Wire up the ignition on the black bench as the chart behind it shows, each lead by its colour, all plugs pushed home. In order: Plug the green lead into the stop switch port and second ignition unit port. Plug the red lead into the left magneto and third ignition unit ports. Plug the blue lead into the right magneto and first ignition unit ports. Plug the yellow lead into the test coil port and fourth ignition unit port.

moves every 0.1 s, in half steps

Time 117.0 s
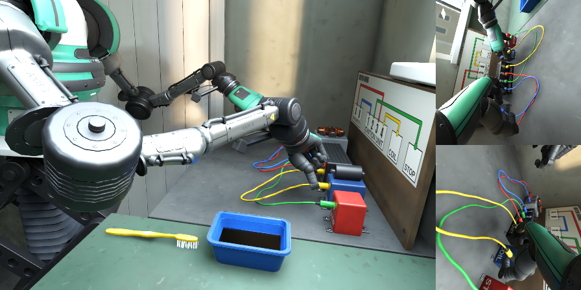C519 R554571393553583482523507597028t516517606i516576608m506544574r490540566l479539560e464531321 L528561457546586523445507583027t516483607i516424608m506457574r490460566l479460560e428549506

R464464492495512507500 L477508566494466493500
R452466484494516508500 L477514566500464496500
R442470478493522512500 L477516566503464497500
R435474475492526514500 L477518566506464500500e463512495
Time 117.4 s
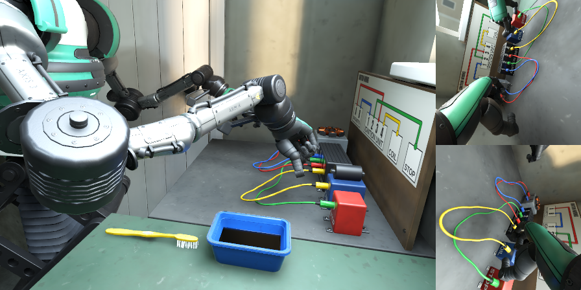C519 R546565390547585476530510595028t516517606i516576608m506544574r490540566l479539560e462529317 L524562469544585531429511569027t516483607i516424608m506457574r490460566l479460560e417551509

R433474474492526514500 L481522561507464505500
R434474472492526514500 L484526554508464508500
R439476474492524514500 L488530543509468510500
R448480478493522512500 L490532533507472509500
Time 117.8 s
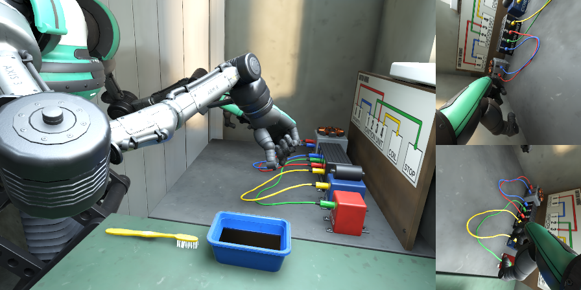C519 R531559384532587463547519586028t516517606i516576608m506544574r490540566l479539560e459527313 L520568483530584545412505548027t516483607i516424608m506457574r490460566l479460560e413553507

R463486484494516508500 L494526519505480509500
R476490490497510507500 L495518513504488506500
L498508506503494503500
R496498498
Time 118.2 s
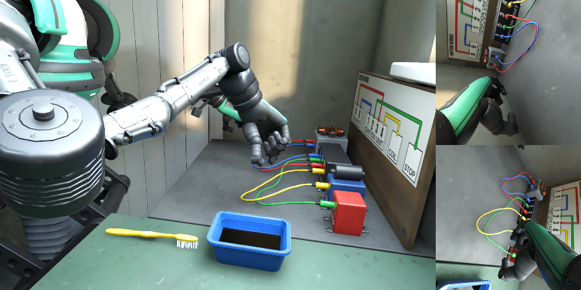C519 R525557381525588459552523582028t516517606i516576608m506544574r490540566l479539560e459526312 L518572486522584550408500539027t516483607i516424608m506457574r490460566l479460560e413554505

hold
hold
hold
hold
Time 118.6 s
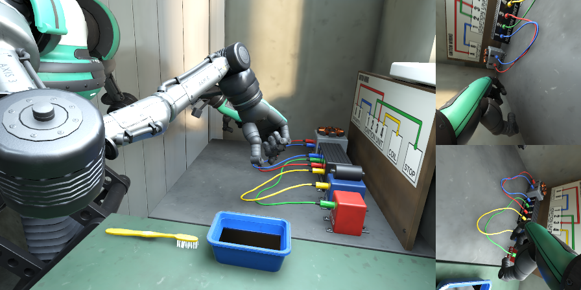C519 R525557381524588459552524582028t516517606i516576608m506544574r490540566l479539560e459526312 L518572486521584551408500539027t516483607i516424608m506457574r490460566l479460560e414555505

hold
hold
hold
hold
